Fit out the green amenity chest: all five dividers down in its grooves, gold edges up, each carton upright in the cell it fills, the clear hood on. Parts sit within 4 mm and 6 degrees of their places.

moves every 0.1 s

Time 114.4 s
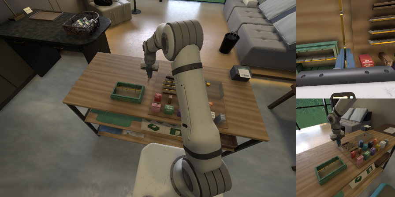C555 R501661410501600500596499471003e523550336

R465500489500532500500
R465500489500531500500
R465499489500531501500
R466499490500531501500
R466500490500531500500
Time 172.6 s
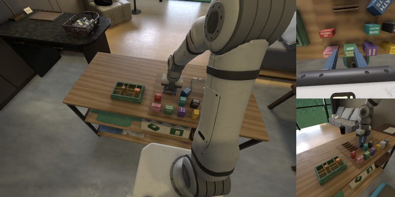C555 R535654370500600500598500479041e539525309

R550500481
R550499481
R550499482
R551500482
R551500482
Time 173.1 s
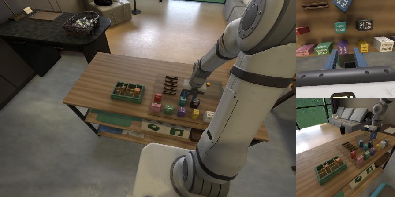C555 R560654361500600501598500479041e551523303

R550500481
R550500481
R551500482
R551500482
R550501482
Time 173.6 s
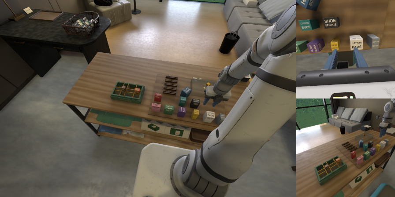C555 R590654349500600501598500479041e562522298

R550504482
R550509483
R544518485
R535530488
R522535493
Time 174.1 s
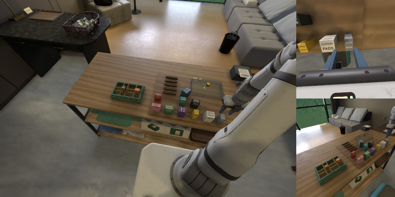C555 R613664341500600500598500479041e577527300

R510531498
R502521500
hold
hold
hold
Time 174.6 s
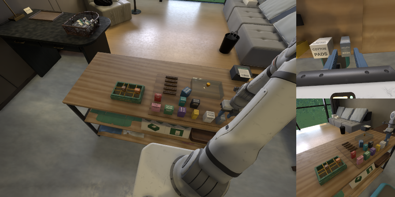C555 R614672341500600500598500479041e583532305

hold
R500502500
R500504500
R500505500
R500505500
R500506500
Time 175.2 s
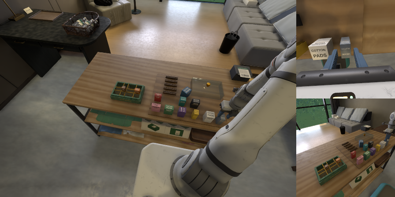C555 R614674341500600500598500479041e584534306

R500506500
R500505500
R500505500
R500504500
R500502500
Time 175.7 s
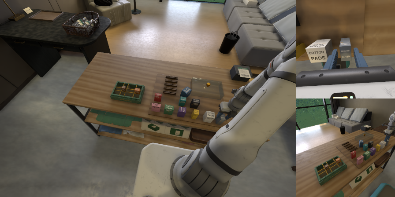C555 R614677341500600500598500479041e586535308

hold
R500500500500500500483
R500500500
hold
hold
hold
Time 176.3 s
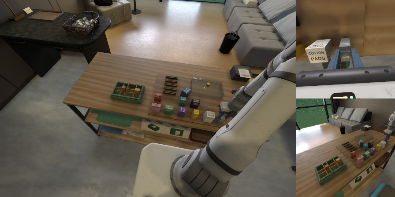C555 R614677341500600500598500479027e586535308

hold
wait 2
R500488500
R499475500
R496461501
R491453504
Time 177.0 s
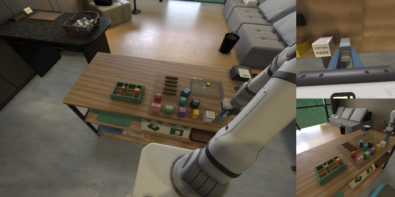C555 R614670341500600500598500479027e580530302

R479455510
R466463515
R457473519
R453481520
R451488521
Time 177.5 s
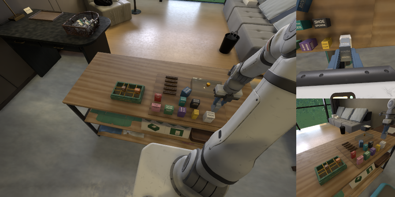C555 R595649349501600500598499479027e563521294

R450492522
R449495523
R449497523
R449499522
R449500522
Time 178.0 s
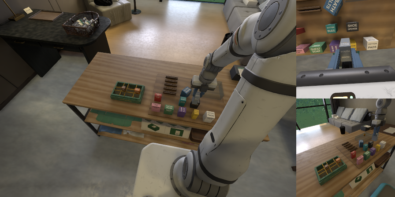C555 R567646361501600500598499479027e552520297

R449500523
R448501523
R448501523
R449501523
R449501523
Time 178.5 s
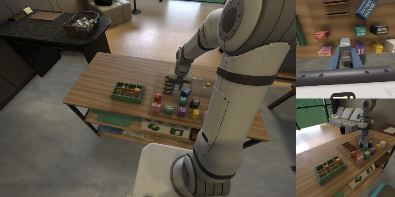C555 R539646373501600500598499479027e542523305

R449501523
R449501522
R449501522
R449500523
R449500523
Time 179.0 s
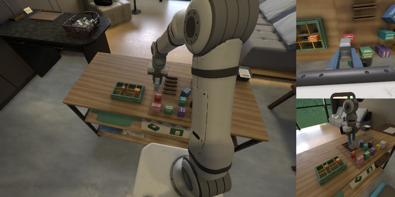C555 R511646385501600500598499479027e530529314

R449500522
R449500522
R450500522
R450501522
R450502522
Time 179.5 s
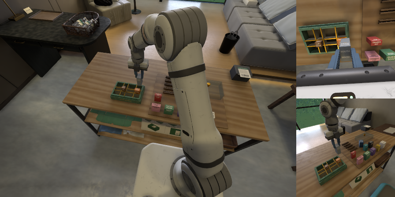C555 R486646396501600500598499479027e516540324

R450504522
R451509521
R455515519
R468521514
R483522508
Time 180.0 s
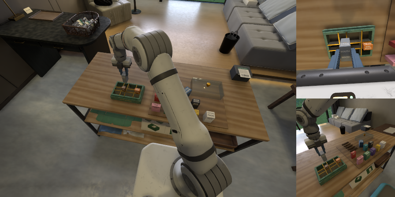C555 R460651407501600500598499479027e502557333

R494513503
hold
hold
hold
R501509500
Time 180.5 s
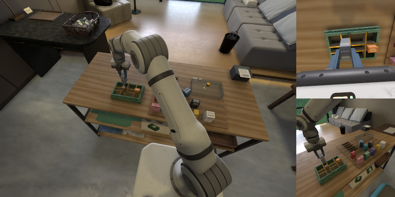C555 R457656408500600501598500479027e501560334

R501518500
R500525500
R500528500
R500530500
R500529499
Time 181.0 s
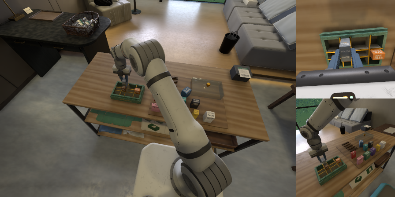C555 R457669408500600500598500479027e499566338

R500523499
R500516499
R500507500
R500502500
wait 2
R500500500500500500510
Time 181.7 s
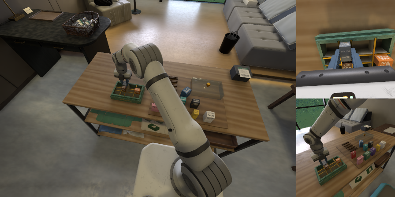C555 R457677408500600500598500479027e498570339

R500500500500500500508
hold
hold
R500494500
R500485500
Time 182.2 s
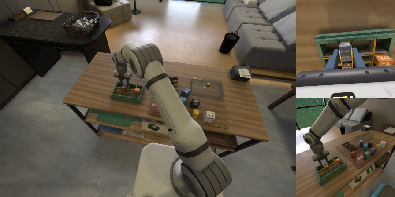C555 R457676408500600500598500479035e498569339

R501471500500500500516
R502458499
R511456496
R528466490
R541478486
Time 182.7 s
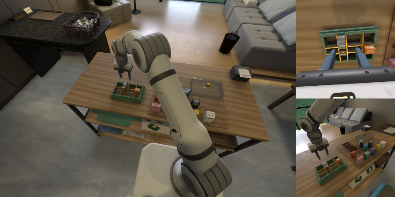C555 R463657406500600501598500479051e504556333

R547488484
R549495483
R550498483
R550499483
R549500483
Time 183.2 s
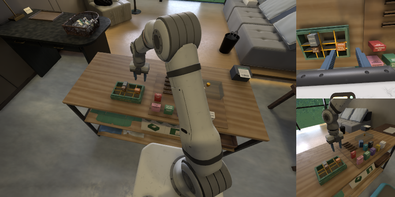C555 R489654397500600501598500479051e518542326

R549500483
R550500483
R550499483
R549499483
R549500483
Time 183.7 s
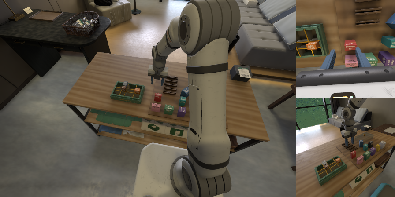C555 R517654388500600500598500479051e532533320

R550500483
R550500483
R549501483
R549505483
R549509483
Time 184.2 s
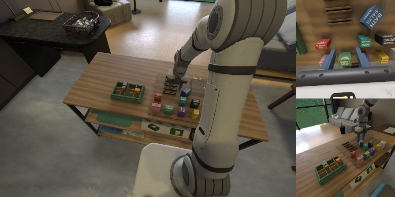C555 R544655379500600500598500479051e544529315

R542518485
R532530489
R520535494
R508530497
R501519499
